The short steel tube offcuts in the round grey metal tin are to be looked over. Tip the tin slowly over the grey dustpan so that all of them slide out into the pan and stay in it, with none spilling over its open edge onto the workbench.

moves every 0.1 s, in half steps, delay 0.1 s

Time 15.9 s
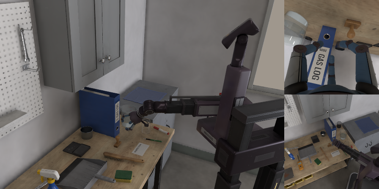C525 R477729610446576535434487426050t500467647i528516646m472516646e535683591

R346520452492490488500
R341518472492494488500
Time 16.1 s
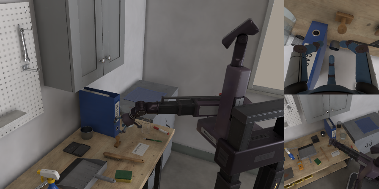C525 R465731605447579532436488424050t500467647i528516646m472516646e522683588

R338516494492496488500
R338514509494500489500
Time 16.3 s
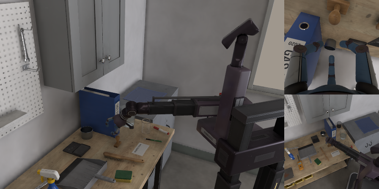C525 R452733603450581530436489424050t500467647i528516646m472516646e507683588

R338514523494504489500
R340514536495508490500
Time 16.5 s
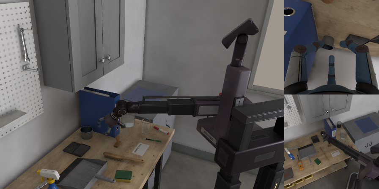C525 R435734605453584529435490425050t500467647i528516646m472516646e493683589

R346512544495510490500
R357510551494510492500
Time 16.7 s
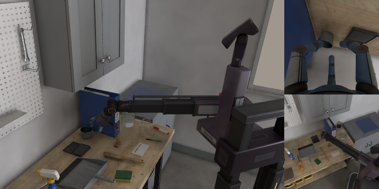C525 R426735608456585529433490426050t500467647i528516646m472516646e478683592

R374508550495510493500
R395506548497510494500
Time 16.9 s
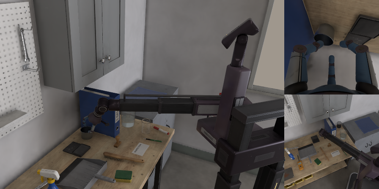C525 R415736612459586529431491428050t500467647i528516646m472516646e465683596

R421504536498510496500
R446502527
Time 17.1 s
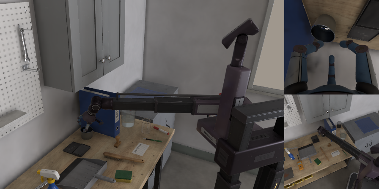C525 R407736615461587529429491430050t500467647i528516646m472516646e456683598

R470502518499504499500
R483500509
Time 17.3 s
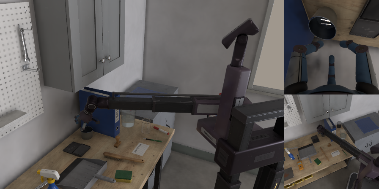C525 R404737617462588530428492431050t500467647i528516646m472516646e452683600

R493500505
hold
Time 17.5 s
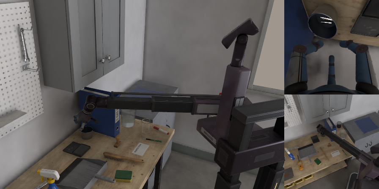C525 R403737618462588529428491432050t500467647i528516646m472516646e452683600

hold
hold
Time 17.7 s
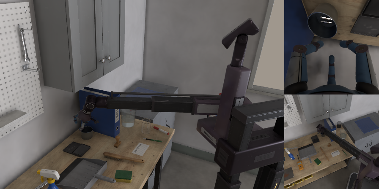C525 R403737618462588529428491432050t500467647i528516646m472516646e451683600

R500504500
R500518500e500520500
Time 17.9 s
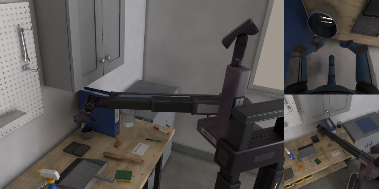C525 R403737618462588529428491432050t500467647i528516646m472516646e452683600

R500538500e499536501
R500558500e496552502
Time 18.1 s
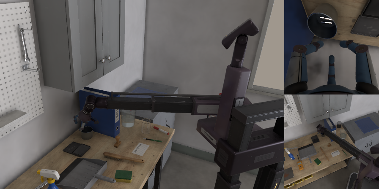C525 R403740618462588529428491432050t500467647i528516646m472516646e451685600

R500570500e494560503
R500574500e493560505
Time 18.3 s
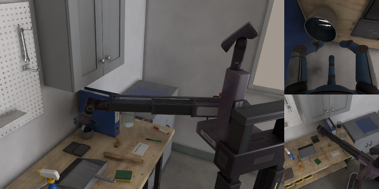C525 R403744618462588529428492432050t500467647i528516646m472516646e451690601

R500568500e496560502
R500558500e503560497
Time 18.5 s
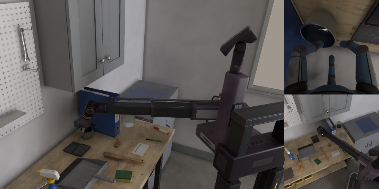C525 R403749618463588528428492432050t500467647i528516646m472516646e451695601

R500538500e506544497
R500520500
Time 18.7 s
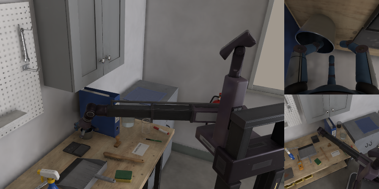C525 R403754618462588529428491431050t500467647i528516646m472516646e451699600

hold
hold
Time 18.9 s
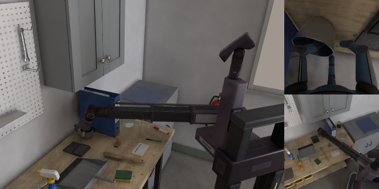C525 R403754618462588529428491431050t500467647i528516646m472516646e451700600

hold
hold
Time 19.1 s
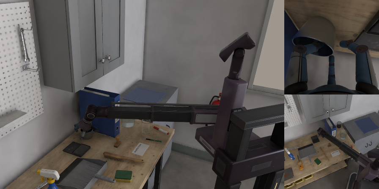C525 R403754618462588529428491432050t500467647i528516646m472516646e451700600

Rt500517500i490494501m510494501
Rt500518499i491495502m509495502
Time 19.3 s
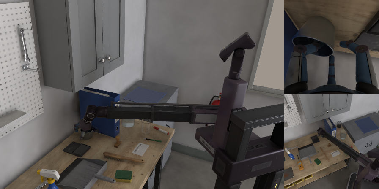C525 R403754618462588529428491432046t500470647i527516647m473516647e451700600

Rt500519498i491495502m509495502
Rt500521494i491495501m509495501
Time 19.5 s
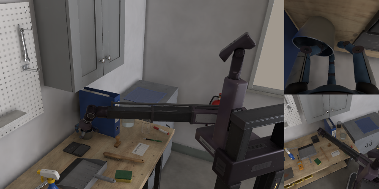C525 R403754618462588529428491432024t500486645i520512649m480512649e451700600

Rt500518494i489494499m511494499
Rt500517494i488493498m512493498
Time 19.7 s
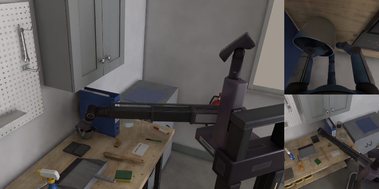C525 R403754618462588529428491432011t500496643i516510649m484509649e451700600

Rt500514494i488492497
Rt500516492i487490495m513491495
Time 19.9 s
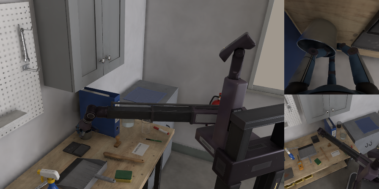C525 R403754618462588529428491432006t500499643i513511650m487510649e451700600

Rt500516491i488488494m513489494
Rt500516490i489487494
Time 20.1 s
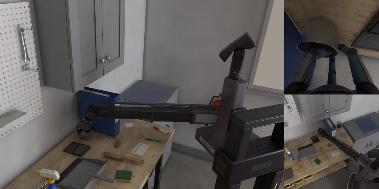C525 R403754618462588529428491432006t500501643i512511650m489510650e451700600

Rm510488494
Rt500513489i490487494
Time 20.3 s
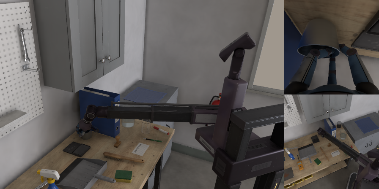C525 R403754618462588529428491432006t500501643i512512651m489510650e451700600

hold
hold
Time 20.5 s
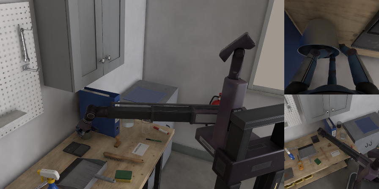C525 R403754618462588529428491432005t500501642i512511650m489510650e451700600

R501492499505500507500
R501482499509500514500
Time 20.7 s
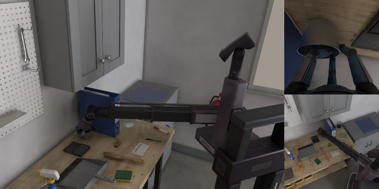C525 R403754618461587530428491432005t500501642i512511650m489510650e452700600

R504464498520500526500
R504448498526500534500
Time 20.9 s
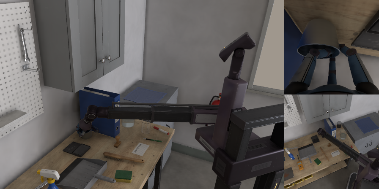C525 R403751618455582534428490431005t500501642i512511650m489510650e455700598

R504430498533502541500
R505418494536500546500
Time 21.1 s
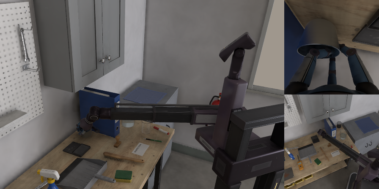C525 R403747618448576540429488430005t500501642i512511650m489510650e460700595

R508410470536498546500
R513406441533494547500
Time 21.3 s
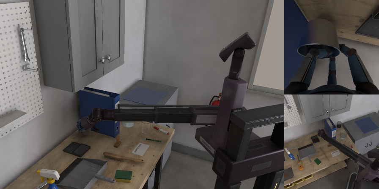C525 R403739617439564547431486429005t500501642i512511650m489510650e466700590

R520412407526494545500
R523420383516494545500
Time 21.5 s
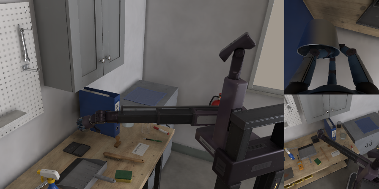C525 R404732611431551551434484427005t500501642i512511650m489510650e471700583

R526432367501498544500
R526442361487502545500
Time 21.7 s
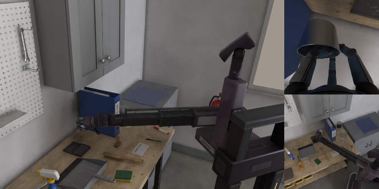C525 R406726601425541551437478425005t500501642i512511650m489510650e477700574

R524450360474504547500
R524456360465504547500
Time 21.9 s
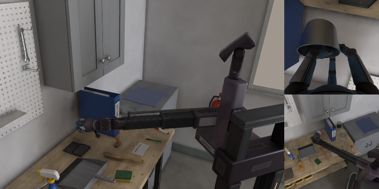C525 R408721589420534550440466428005t500501642i512511650m489510650e481700564

R524460360461502546500
R526462359460502544500
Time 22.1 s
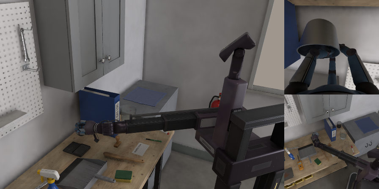C525 R410717575416528546447447434005t500501642i512511650m489510650e485700556

R526464359457500542500
R526466361455500540500
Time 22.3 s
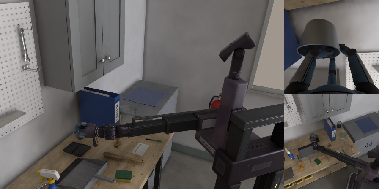C525 R412714563413523544453434441005t500501642i512511650m489510650e488700547

R525470366451498539500
R524472373451498536500
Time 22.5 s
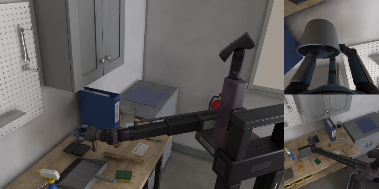C525 R414712552410519540462422451005t500501642i512511650m489510650e491700539

R521474381449496535500
R519476390448496534500
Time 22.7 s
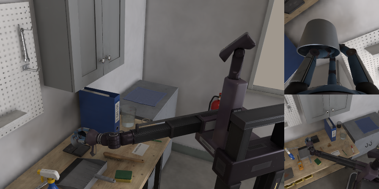C525 R415710542408515537470412462005t500501642i512511650m489510650e494700531

R517478404448498531500
R512484430459498525500
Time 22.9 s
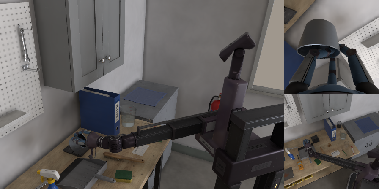C525 R416708536407513535476407472005t500501642i512511650m489510650e496700525

R507490463
R504496487489500506500
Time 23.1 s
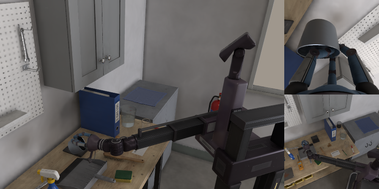C525 R417707531407511534482403481005t500501642i512511650m489510650e497700522

hold
hold
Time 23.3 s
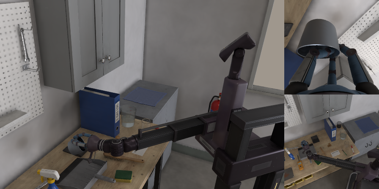C525 R417707531406511534482403483005t500501642i512511650m489510650e497700522

R500500500
hold
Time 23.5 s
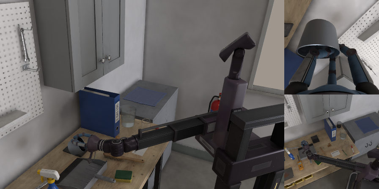C525 R417707531406511534482403483005t500501642i512511650m489510650e497700522

R501498501494500503500
R507498504482502508500
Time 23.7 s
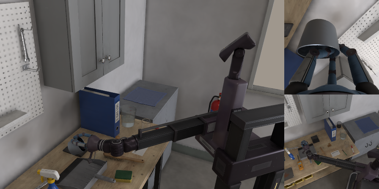C525 R417707531406511534482403483005t500501642i512511650m489510650e497700522

R512498508467504513500
R516496512454506518500
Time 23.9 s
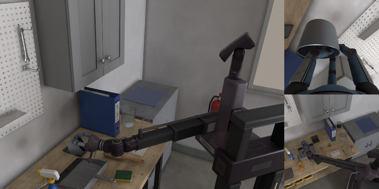C525 R418707532406511534486401494005t500501642i512511650m489510650e498700522

R518496513449506521500
R519496512449506521500
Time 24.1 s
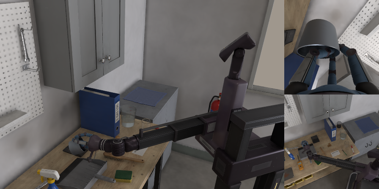C525 R420707533406510534492401509005t500501642i512511650m489510650e499700523

R518496510454504518500
R512498508465504514500
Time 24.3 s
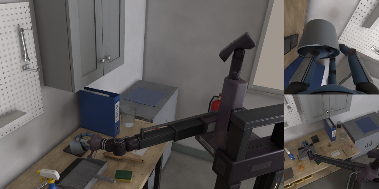C525 R421706534406510534497402522005t500501642i512511650m489510650e501700524

R509498505478502510500
hold
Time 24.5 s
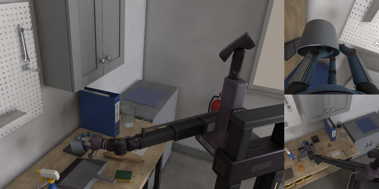C525 R422706534406510534500404527005t500501642i512511650m489510650e502700525

hold
R500500500499500501500
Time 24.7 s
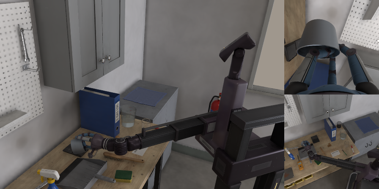C525 R422706534406510534500404529005t500501642i512511650m489510650e502700525

hold
hold
